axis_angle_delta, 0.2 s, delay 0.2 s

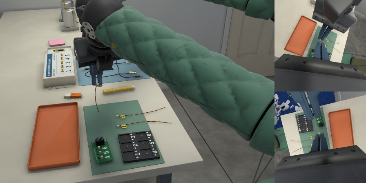R 832 -143 172, 9 43 -90, 99 -9 5, 5. L 838 -88 235, 0 -61 -79, -100 -5 4, 2. Camera 959 599 571, -27 -82 -50, -95 32 0

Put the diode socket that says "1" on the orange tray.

right position: 0.4 -0.2 2.0; rotation: 0.99 -0.16 0.01 11.3; gripper: 0.0
left position: 0.0 -2.5 -1.1; rotation: -0.65 -0.71 0.26 0.1; gripper: 0.0
